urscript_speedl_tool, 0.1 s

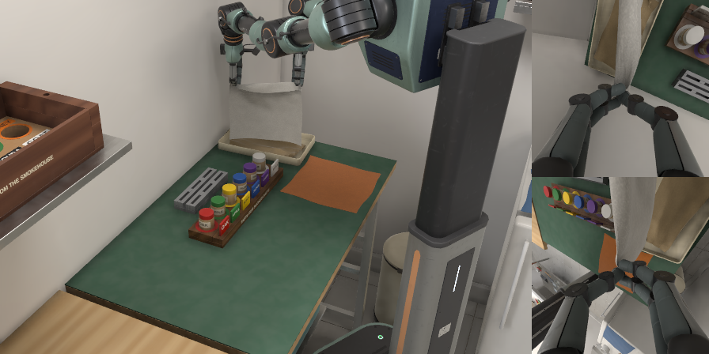R 116 837 1881, -5 87 -49, 9 49 87, 0, tips 0 -4 142, 12 6 145, -12 4 145. L -85 847 1898, 1 99 17, -10 17 -98, 0, tips 0 5 142, 12 -1 144, -12 -6 145. Base. Camera 1106, 1 54 84, 100 -2 0

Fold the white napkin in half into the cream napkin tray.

speedl(in_tool([0.016, -0.036, 0.038, 0.16, 0.19, 0.28]), a=5) # right
rq_move(255) # right
set_thumb([0.000, 0.000, 0.000]) # right
set_index([0.000, 0.000, 0.000]) # right
set_middle([0.000, 0.000, 0.000]) # right
speedl(in_tool([-0.017, -0.016, 0.017, 0.28, 0.09, 0.35]), a=5) # left
rq_move(255) # left
set_thumb([0.000, 0.000, 0.000]) # left
set_index([0.000, 0.000, 0.000]) # left
set_middle([0.000, 0.000, 0.000]) # left
set_base([0.000, 0.000, 0.00])
